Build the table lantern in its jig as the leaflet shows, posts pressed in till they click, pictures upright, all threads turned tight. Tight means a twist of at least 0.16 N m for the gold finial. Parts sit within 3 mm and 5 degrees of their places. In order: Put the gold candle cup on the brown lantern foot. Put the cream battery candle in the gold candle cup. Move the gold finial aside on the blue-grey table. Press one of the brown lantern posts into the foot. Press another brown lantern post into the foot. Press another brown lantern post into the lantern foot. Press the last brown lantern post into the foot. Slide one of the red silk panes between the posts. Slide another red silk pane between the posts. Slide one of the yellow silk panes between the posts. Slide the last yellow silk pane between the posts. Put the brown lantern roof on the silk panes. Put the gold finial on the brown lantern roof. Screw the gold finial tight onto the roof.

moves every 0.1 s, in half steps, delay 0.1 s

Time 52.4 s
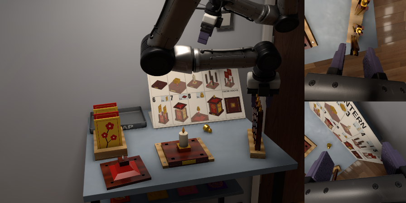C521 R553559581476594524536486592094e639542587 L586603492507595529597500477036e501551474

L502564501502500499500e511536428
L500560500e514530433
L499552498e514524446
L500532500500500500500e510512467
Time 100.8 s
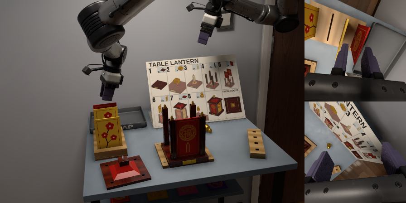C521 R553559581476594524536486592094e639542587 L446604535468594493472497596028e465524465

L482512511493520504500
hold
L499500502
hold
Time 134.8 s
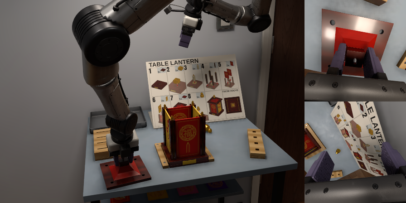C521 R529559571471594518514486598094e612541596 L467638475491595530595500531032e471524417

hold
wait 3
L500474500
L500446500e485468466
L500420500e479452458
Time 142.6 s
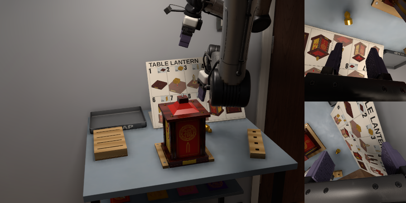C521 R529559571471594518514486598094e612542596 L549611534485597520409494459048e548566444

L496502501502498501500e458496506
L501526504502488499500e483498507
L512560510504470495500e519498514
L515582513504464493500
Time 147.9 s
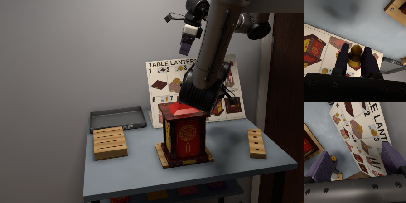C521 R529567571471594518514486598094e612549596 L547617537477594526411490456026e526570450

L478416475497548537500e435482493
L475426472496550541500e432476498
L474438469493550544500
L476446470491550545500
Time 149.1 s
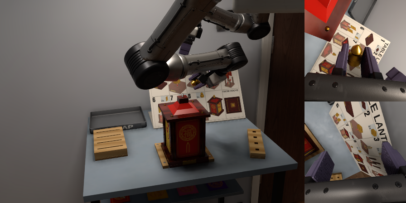C521 R529567571471594518514486598094e612549596 L532586518435557550468420550026e492551455

L477480466474530557500e495506469
L478478468473526556500e496510463
L478480470472524558500e497510461
L478480468470522558500e498508460
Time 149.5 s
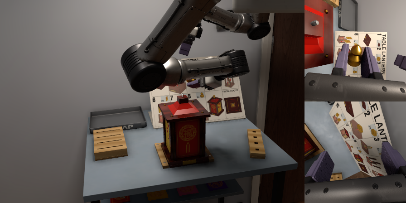C521 R529567571471594518514486598094e612549596 L527582512425538555513428568026e491552448

L479482466470516558500e501510456
L480484469471514556500e501510454
L480486471471512556500e501508456
L480488471469508555500e501508454
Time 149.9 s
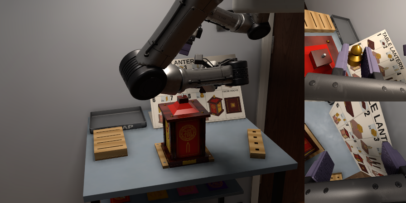C521 R529567571471594518514486598094e612549596 L523578505420518557545456577026e490554438

L480492469469506553500e505510447
L483496472472504552500e512512441
L487506475477502543500e516514446
L489514482482500532500e517512459
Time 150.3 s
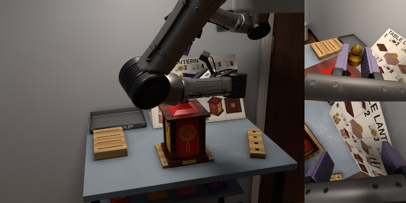C521 R529567570471594518514486598094e612549596 L519578499418500558557491581026e492556427

L493514489490500518500e511508478
L497506497
hold
hold
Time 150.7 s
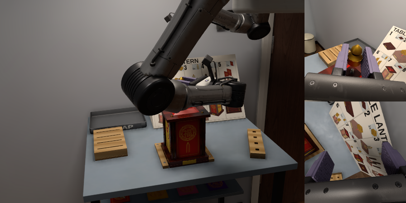C521 R529567571471594518514486598094e612549596 L518580498418496558558500582026e493557424

L504514499497500497500e515510486
L507528498495500494500e527516473
L507528496e527516473
L502518499499500498500e520510481
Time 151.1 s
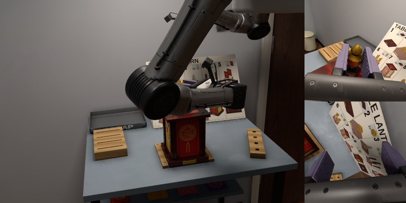C521 R529567570471594518514486598094e612549596 L520584497418500558558500582026e498560420

L498514499e515508484
L500516500e515508486
hold
hold
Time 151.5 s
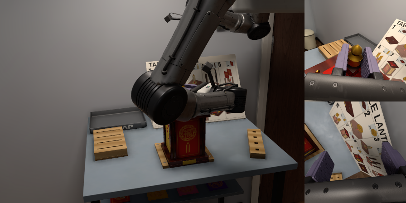C521 R529567570471594518514486598094e612549596 L519586498418500558558500582026e500561418

hold
L500500500
L500500500500500500517
hold
hold
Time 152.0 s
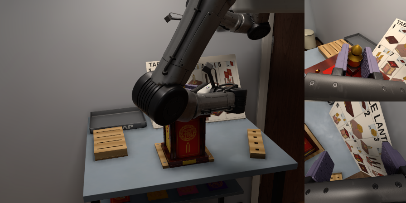C521 R529567571471594518514486598094e612549596 L519586498418500558558500582027e500561418

hold
hold
hold
L500500500498500499500
L500500500493500489500e507502483
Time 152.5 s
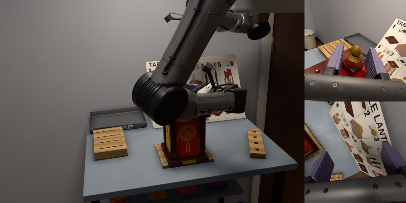C521 R529567571471594518514486598094e612549596 L519586498418500558558500582043e500561418

L498500501485500479500e512502468
L496500501481500471500
L496500501480500471500
L497500503480500471500
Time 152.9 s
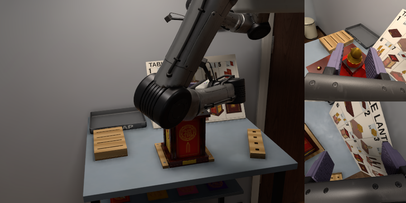C521 R529567570471594518514486598094e612549596 L519586498420522556558500582043e501561413

L498500501478500470500
L500502500478500468500
L500502500478500468500
L500502500480500471500
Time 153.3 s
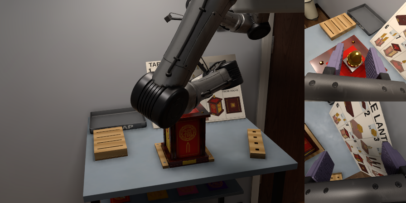C521 R529567570471594518514486598094e612549596 L519587498427545551557500582043e500560412

L500502500480500471500
L500504500480500471500
L500504500478500468500
L502504501478500468500
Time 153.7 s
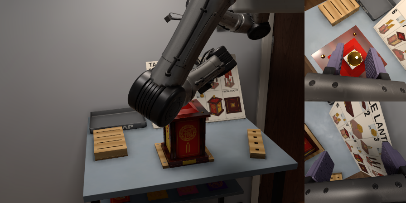C521 R529567571471594518514486598094e612549596 L519587498441569542558500582043e498559412

L502504499478500470500
L502504499480500471500
L502504499480500469500e485492514
L502504499478500468500e477488520
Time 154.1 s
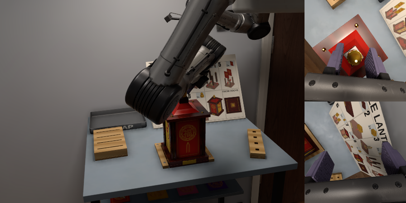C521 R529567571471594518514486598094e612549596 L519588498456584531558500582043e497558414

L502504499478500470500
L503504497478500470500
L503506497478500468500
L503506497480498469500
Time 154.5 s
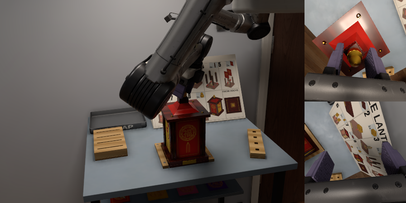C521 R529567571471594518514486598094e612549596 L520589497475595517558500582043e494557418

L505504497480498471500
L505504497481500473500
L502502499484500476500
L501502498490500484500
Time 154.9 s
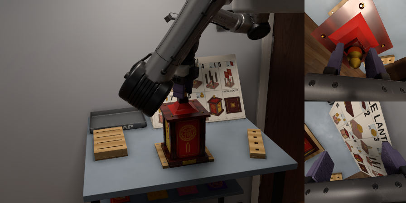C521 R529567571471594518514486598094e612549596 L521590497498600502557500582043e493556421

hold
hold
hold
L500500500500468500494
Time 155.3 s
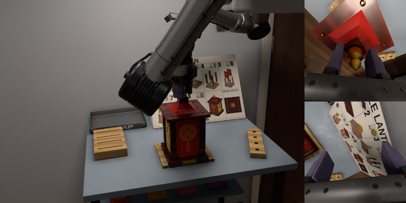C521 R529567571471594518514486598094e612549596 L521590497500600500557500582043e493556421

L500500500500434500500
L502502501500408500500
L502500501499394502500e541526496
L500500500499388502500e521512498
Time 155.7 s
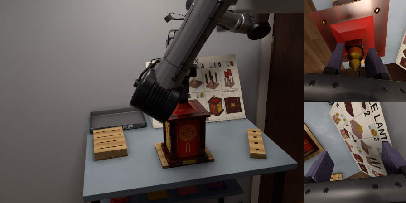C521 R529567571471594518514486598094e612549596 L521590497500600500501500600037e501562419

L498500499500386500500e504502499
L498500499500386500500e500500500
L500500500500386500500e506504500
L502500501500386500500e506504500
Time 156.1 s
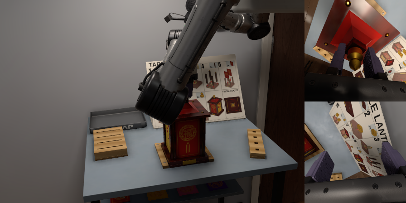C521 R529567571471594518514486598094e612549596 L521590497500600500427500569037e502562419

L500500500500386500500e502502501
L500500500500386500500e508504500
L500500500500386500500e511506499
L502500501500386500500e515508498
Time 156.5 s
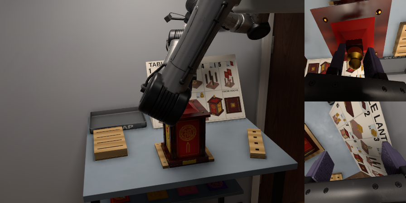C521 R529567571471594518514486598094e612549596 L521590497500600500400500493037e503563419

L500500500500386500500e513506500
L500500500500386500500e515508498
L500500500500386500500e528514498
L500500500500386500500
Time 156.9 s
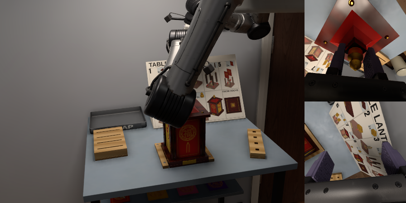C521 R529567571471594518514486598094e612549596 L521590497500600500437500422037e508565419

L502500501500386500500
L502500501500386500500
L500500500500386500500e565522507
L498502499499386502500e529510502
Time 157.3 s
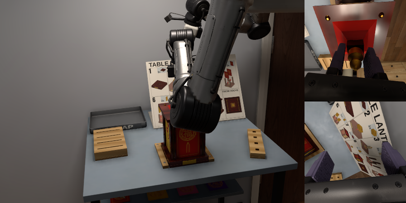C521 R530567571471594518514486598094e612549596 L521590497501600500515500401037e523571420

L498500499499388502500e506502500
L500500500500400500500e500500500
L502500501500418500500e498500499
L500500500500450500500
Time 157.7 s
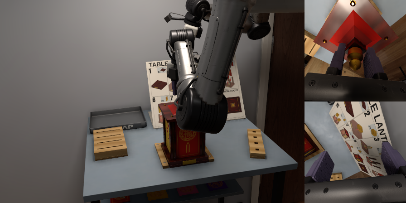C521 R529567571471594518514486598094e612549596 L521590497500600500572499431037e524572420

hold
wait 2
L500500500500500500462
hold
L500500500
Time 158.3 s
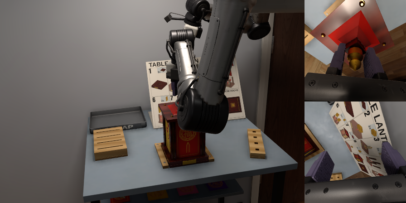C521 R529567571471594518514486598094e612549596 L521590497500600500581499442037e525572420

hold
hold
hold
L500500500500506500500
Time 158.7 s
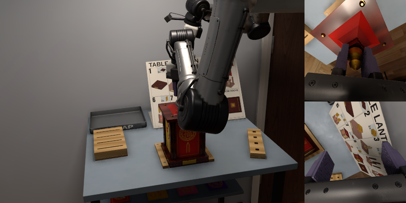C521 R529567571471594518514486598094e612549596 L521590497500600500581499442026e525572420

L500500500500532500500e468490495
L500500500500562500500
L500500500500588500500
L500500500500604500500e422468495
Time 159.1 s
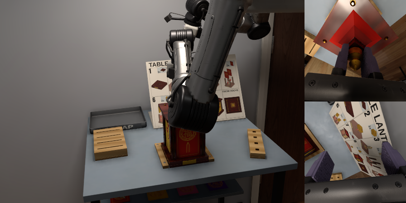C521 R529567571471594518514486598094e612549596 L521590497500600500553500415026e516569419

L500500500500612500500
L500500500500612500500
L500500500500610500500
L500500500500612500500e428456510
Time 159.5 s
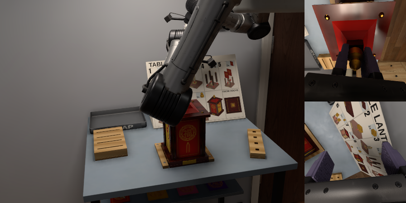C521 R529567571471594518514486598094e612549596 L521590497500600500475500403026e500561420

L500500500500612500500
L500500500501612498500
L500500500501612498500
L500500500500612500500
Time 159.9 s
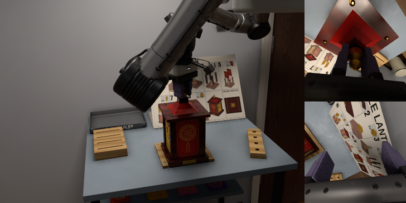C521 R529567571471594518514486598094e612549596 L521590497500600500413500451026e487552422

L500500500500612500500
L500500500500612500500e451450525
L502500501500612500500
L502500501500612500500
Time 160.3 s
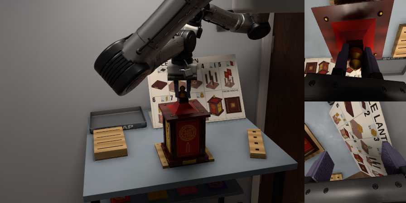C521 R529567571471594518514486598094e612549596 L521590497500600500402500520026e480545426

L502500501500612500500
L502500501498610499500
L500500500500612500500
L500500500500612500500
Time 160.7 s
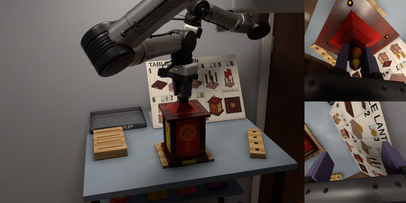C521 R529567571471594518514486598094e612549596 L521590497500600500456500590026e470532433

L502500501500612500500
L502500501500612500500
L502500501500612500500e477444543
L502500501500612500500
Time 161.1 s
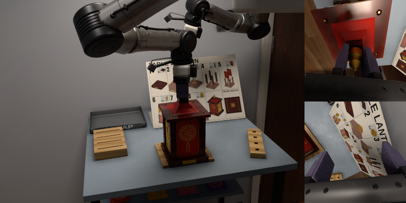C521 R529567571471594518514486598094e612549596 L521590497500600500535500594026e465521441

L502500501500612500500
L500500500500610500500
L500500500500600500500
L500500500500580500500
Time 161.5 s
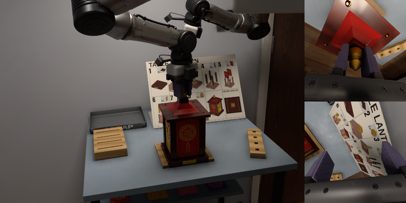C521 R529567571471594518514486598094e612550596 L521590497500600500590500543026e462510450

L500500500500548500500
hold
hold
hold
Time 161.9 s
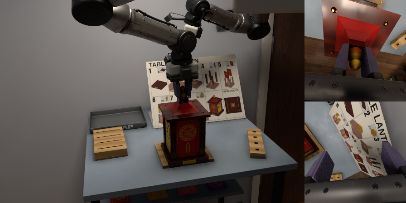C521 R529567571471594518514486598094e612550596 L521590497500600500597500523026e462507453

L500500500500500500511
hold
hold
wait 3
L500500500500482500500
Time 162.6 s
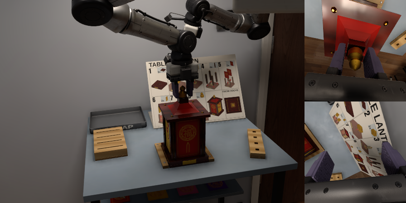C521 R529567571471594518514486598094e612550596 L521590497500600500597500523037e462507453

L500500500500450500500
L502500501500420500500
L500500500500398500500
L500502500500388500500
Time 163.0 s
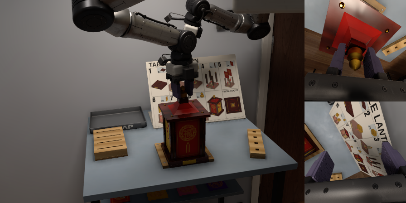C521 R529567571471594518514486598094e612550596 L521590497500600500580500560037e463515446

L501502498500382500500
L500500500500382500500
L500500500500382500500
L500502500499384502500
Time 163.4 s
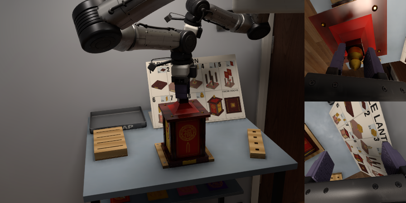C521 R529567571471594518514486598094e612550596 L521590497500600500508500600037e467527437

L502502501500384500500
L500500500500384500500
L500500500500384500500
L500500500500384500500
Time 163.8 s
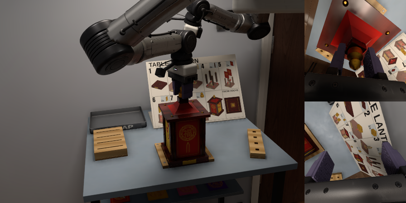C521 R529567571471594518514486598094e612550596 L521590497500600500431500572037e474538430

L500502500500382500500e537546474
L500500500500382500500
L500500500500382500500
L502500501500384500500
